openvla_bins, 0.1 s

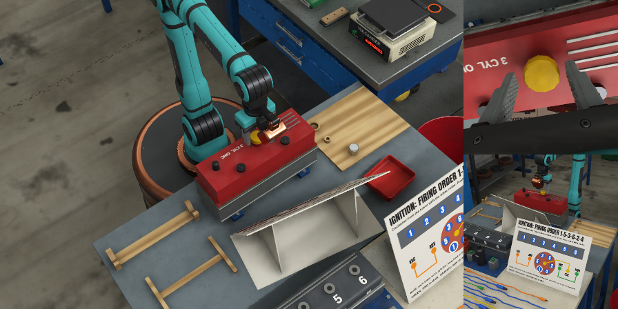R 72 -57 1688, 7 58 81, 81 -51 30, 56. Camera 1553, -7 -58 -81

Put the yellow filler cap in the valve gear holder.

128 128 128 128 128 128 130
